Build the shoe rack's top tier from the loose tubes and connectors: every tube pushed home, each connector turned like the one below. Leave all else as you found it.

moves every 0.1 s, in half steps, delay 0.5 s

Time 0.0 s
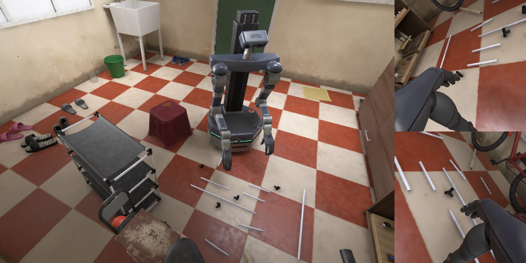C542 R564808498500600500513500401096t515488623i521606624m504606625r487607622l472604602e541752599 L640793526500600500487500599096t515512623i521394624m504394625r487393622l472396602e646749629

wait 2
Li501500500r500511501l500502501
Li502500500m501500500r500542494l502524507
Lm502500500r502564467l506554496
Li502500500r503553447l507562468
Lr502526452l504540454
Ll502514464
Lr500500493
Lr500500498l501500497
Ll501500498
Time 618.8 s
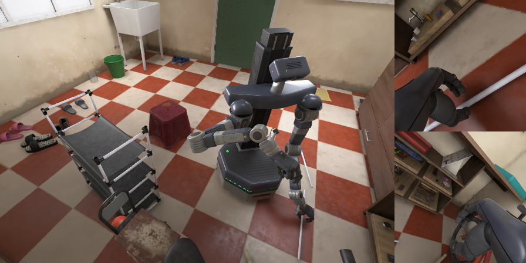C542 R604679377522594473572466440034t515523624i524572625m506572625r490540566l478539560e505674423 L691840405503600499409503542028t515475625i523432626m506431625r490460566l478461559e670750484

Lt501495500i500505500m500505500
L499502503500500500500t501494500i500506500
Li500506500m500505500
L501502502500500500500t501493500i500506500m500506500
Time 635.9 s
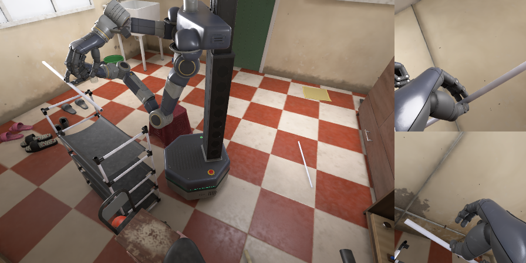C542 R404579410475594477442466426034t515523624i524572625m506572625r490540566l478539560e408562512 L369599434439537429519593532007t515466625i524445626m506444625r490457556l478458551e459649439

R472554531489492489500e499564553 L461552525499488483500
R477560523 L469558520499496494500
R482568514 L478566514
R484572509 L481566510
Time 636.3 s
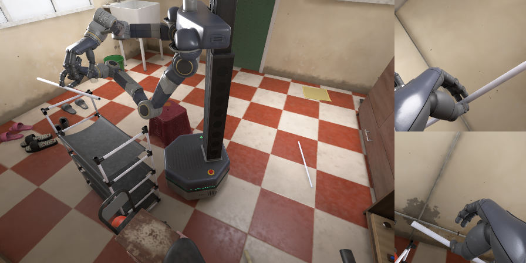C542 R393587422494591459446463425034t515523624i524572625m506572625r490540566l478539560e398576533 L356609442459544420534589532007t515466625i524445626m506444625r490457556l478458551e446640445

R484574509 L482568510
R485568511e509536516 L485562511
R492542508 L492538508
R499514503
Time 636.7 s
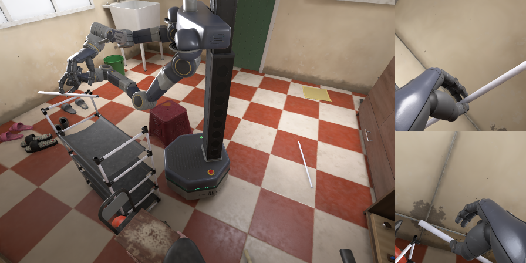C542 R387599428502588453447461425034t515523624i524572625m506572625r490540566l478539560e397591545 L348622447470546416541585533007t515466625i524445626m506444625r490457556l478458551e439633453

L502498499
hold
hold
hold
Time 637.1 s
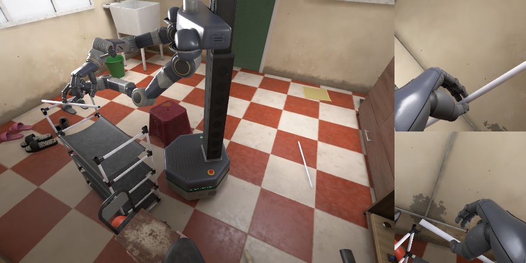C542 R384614430502588453447461424034t515523624i524572625m506572625r490540566l478539560e399600550 L344636449470546417541585533007t515466625i524445626m506444625r490457556l478458551e437631457

R501512497 L503506501
R502526495 L503512501
R503532492 L502516499
R503530492 L504516498
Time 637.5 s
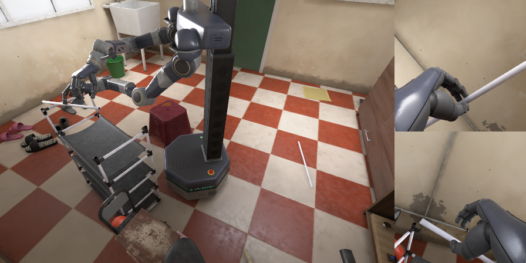C542 R384615430502588453447461424034t515523624i524572625m506572625r490540566l478539560e400601550 L344637449470546417541585533007t515466625i524445626m506444625r490457556l478458551e437631458

R503530492 L504514500
R503528492 L503512501499500498500
R504526489 L502508499
R502524490e501506493 L502504499
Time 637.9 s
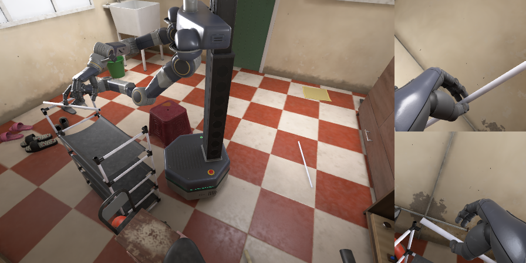C542 R384618430502588453447461424034t515523624i524572625m506572625r490540566l478539560e400603550 L344639449470546417541585533007t515466625i524445626m506444625r490457556l478458551e437631458

R502522490
R502518490
hold
Lt501486495
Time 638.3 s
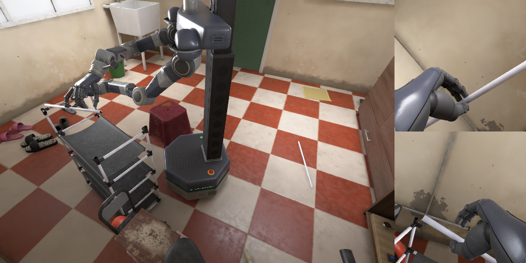C542 R384625428502588453447461424034t515523624i524572625m506572625r490540566l478539560e401607549 L344642449470546417541585532007t515466625i524445626m506444625r490457556l478458551e437631459

hold
hold
hold
hold
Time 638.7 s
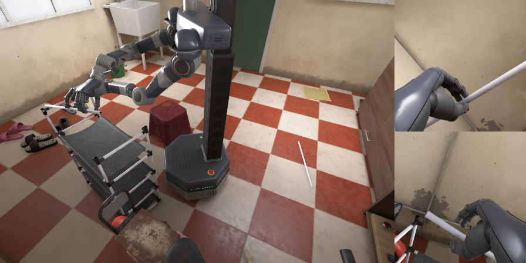C542 R384630426502588453447461424034t515523624i524572625m506572625r490540566l478539560e402609547 L344642449470546417541585533007t515466625i524445626m506444625r490457556l478458551e437631459

L504498498
hold
R502500499
hold
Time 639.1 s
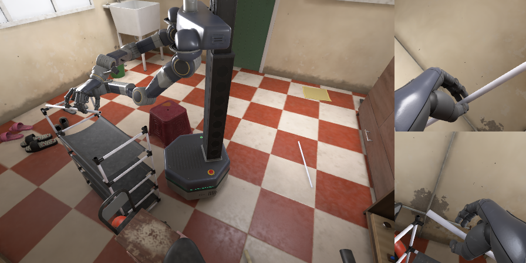C542 R384630426502588453447461424034t515523624i524572625m506572625r490540566l478539560e402609547 L344642449470546417541585533007t515466625i524445626m506444626r490457556l478458551e437631459

hold
R502498499t500503500i500497500m500496500
R501496497t500504500i500496500m500495500
Ri500496500m500495500
Rt500504500i500496500m500495500
R500498500i500496500m500495500
Rt500503500i500496500m500495500
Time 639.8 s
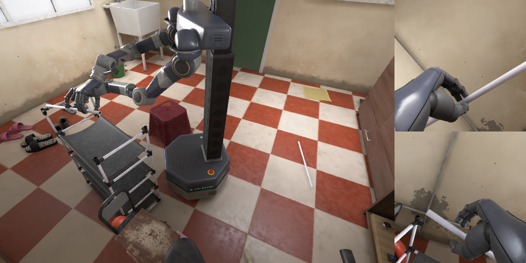C542 R384630426502588453447461424034t515523624i524572625m506572625r490540566l478539560e402609547 L344642449470546417541585533007t515466625i524445626m506444626r490457556l478458551e438631459

Rt500503500i500496500m500495500
Rt500503500i500496500m500495500 Lt503487496i498508497
Rt500503500i500496500m500495500
Rt500504500i500496500m500496500
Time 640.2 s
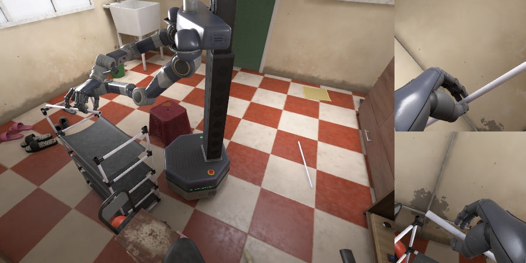C542 R384629425502588453447461424024t515527624i524567625m506565625r490540566l478539560e402609546 L344642449470546417541585533007t515466625i524445626m506444626r490457556l478458551e438631459

Rt500504500i500495500
Rt500499500i500497500
Rt501513496i499495498m500493496r500500498l501500498
Rt503526489i498490495m499486492r500500497
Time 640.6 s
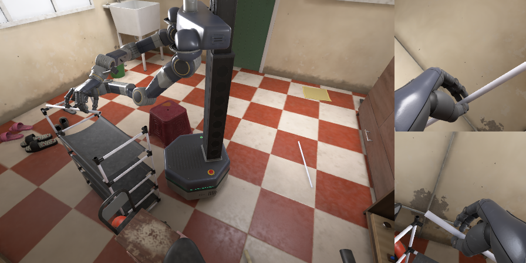C542 R383629425502588453447461424015t515530624i524562625m506559625r490540566l478539560e402609546 L344642449470546417541585533007t515466625i524445626m506444625r490457556l478458551e438631459

Rt504533485i497487494m499484491l501500497
Rt503530486r500500497l501500497
Rt504531485i497485494m499483491r500500497 Lt502490497i499506498m500504498
Rt503530486i498486494r500500497l500500498 Lt501496499i500502499m500501499
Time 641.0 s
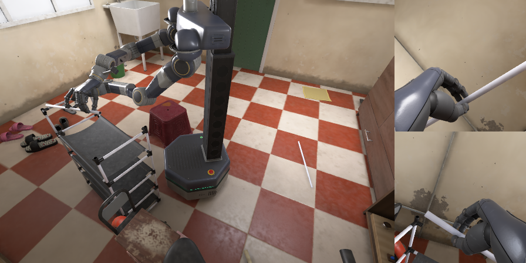C542 R383629425502588453447461424010t515532625i524558625m506557626r490540566l478539560e402609546 L344642449470546417541585533007t515466625i524445626m506444625r490457556l478458551e438631459

Rt503528487m498484491r500500497l500500498 Lt500501500i500499500m500499500
Rt504527488i498487495m502485492l500500498 Lt500502500i500498500m500498500
Rt504527489i498489495m504486493r500501497l500501498 Lt500503500i500496500m500496500
Rt504526489l500501498 Lt500504500i500495500m500495500
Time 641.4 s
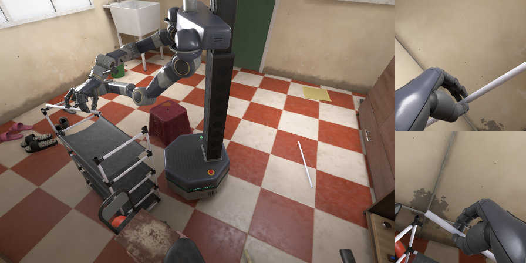C542 R383629425502588453447461424006t516535623i523556624m508556625r490540563l479539556e402609546 L344642449470546417541585533007t515466625i524445626m506444625r490457556l478458551e438631459

Rr500501498l500501498 Lt500511499i499487500m500488500r500502504l501502502
Rt503524490i499490496m502487493r500501498l500501498 Lt500508499l500501503
Rt502523491m501487494 Lt500505500r500502507l501502506
Rm500488494r500501499l500501499
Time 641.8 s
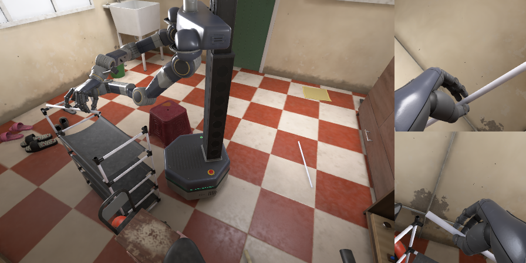C542 R384629425502588453448461424006t514535623i522556624m500555625r490540560l479540554e402609546 L344642449470546417541585533011t515469625i524443626m506442625r490457556l478458551e438631459

Rt500522491i499491496r499502499 Lt500499500l500500503
Rt500521492i499492497m498489495 Lr500500502l500500502
Lr500500502l500500502
hold
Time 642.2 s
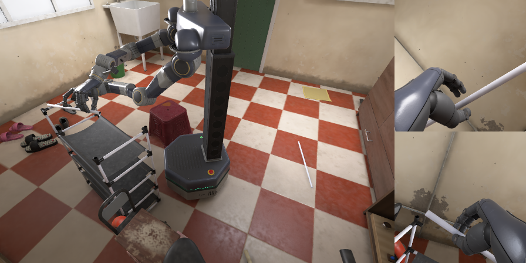C542 R383629425502588453447461424006t516534624i523556624m507555625r490541557l478541552e402609546 L344642449470546417541585533031t515478624i524431626m506431625r490459559l478460553e438631459

Lr500500502
Rt500520492 L503498501
L507492512
L517488523502502499500
Rt500521492m498489494 L543506529511506495500
L572530530518510492500
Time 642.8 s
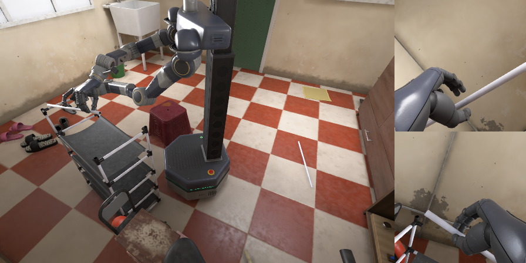C542 R383629425502588453447461424007t516534624i524556625m507555625r490543556l478542551e402609546 L344642449470546417541585533032t515477624i523430626m506430625r490459565l479460559e438631459

L586542528518510497500
L590542527516506506500
Rt501523491i498491497m500488494 L588538519515498515500
L586532507513496520500
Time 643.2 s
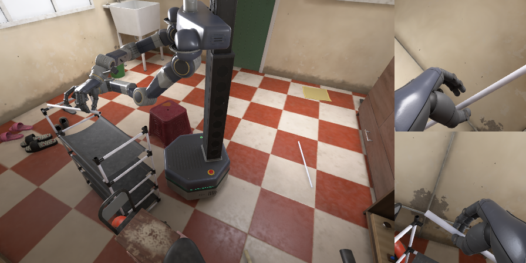C542 R383629425502588453447461424007t516534624i524556624m507555625r490543556l478542551e402609546 L345641452470547417542585533032t515477624i523430626m506430625r490459566l479460559e438632459

Ri498491496 L584522484519504514500
Rt500522491m498488494 L582510458526514504500
L580500438530518498500
L575492427529518496500
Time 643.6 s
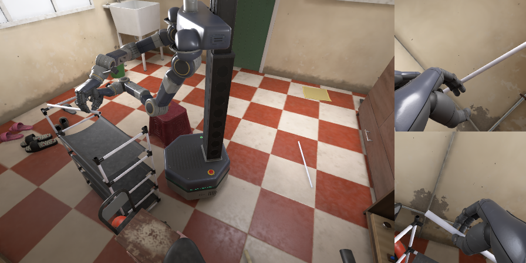C542 R384629425502588453447461424007t516534624i524556625m506555625r490543556l478542551e402609546 L365651459464558427544579542032t515477624i523430626m506430625r490459566l479460559e452644455

R502498499 L564488416528512499500
R499498498t501523491 L553488410529504503500
R495498493500502500500 L538488405529492503500
R493498488499504498500 L527488401528482503500
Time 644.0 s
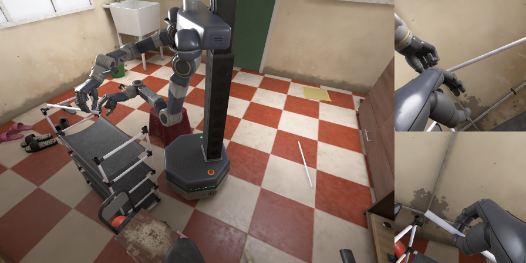C542 R383629425502588453447461424006t516534624i524556624m507555625r490543556l478542551e402609546 L382655455456567440541575552032t515477624i523430626m506430625r490459566l479460559e470653448

R488498483501506497500 L520488398528480505500
R484496478501508497500 L516488395528478505500
R483494475501510497500 L515488393529478503500
R480494474501510497500 L513488394529478503500
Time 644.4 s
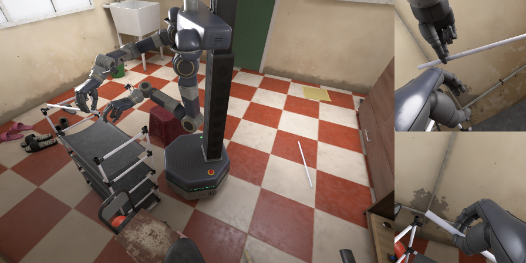C542 R383629425502588453447461424006t516534624i524556624m506555625r490543556l478542551e402609546 L394654439452577458546563563032t515477624i523430626m506430625r490459566l479460559e498656442

R477494473502510499500 L513488394528478503500
R479496472502510499500 L515488393528478503500
R480496474501510497500 L516488395529478503500
R480494474501510497500e502480464 L516488395529480503500
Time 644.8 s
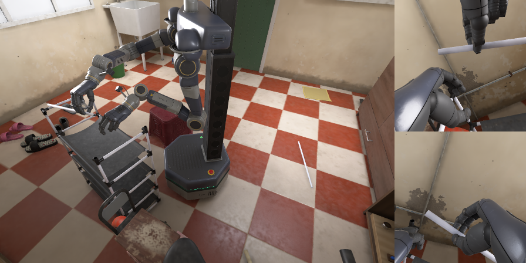C542 R380629420501589454443463427006t516534624i524556624m506555625r490543556l478542551e402608542 L400652414455585471532546583032t515477624i523430626m506430625r490459566l479460559e503656445

R480494474501510497500 L514488396528480503500
R481494476502510499500 L514488400528480503500
R487494486 L510492437519486503500
R498496496500502500500 L504494479
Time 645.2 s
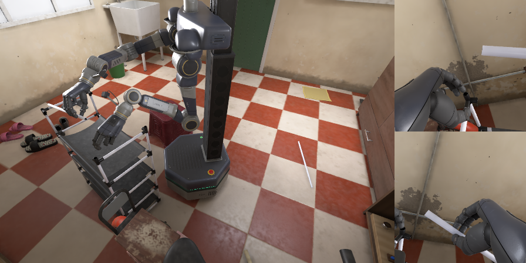C542 R375628414499589455437465431006t516534624i524556624m506555625r490543556l478542551e402605534 L403650391457589483516526595032t515477624i523430626m506430625r490459566l479460559e494656445

R502498504
hold
Rt500524490i498491497m500487493
hold
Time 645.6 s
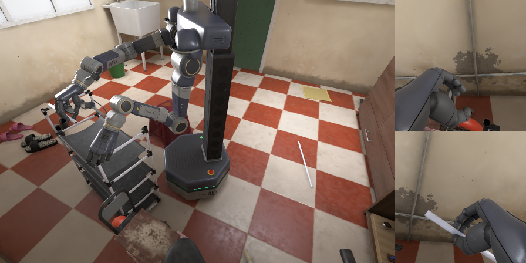C542 R370627408498590457432467435006t516534624i524556624m506555625r490543556l478542551e403601526 L406648369456590496502506600032t515477624i523430626m506430625r490459566l479460559e478654437

L501500502
Rt500523491 L500500504
hold
Rt499522492i498493497m497488494
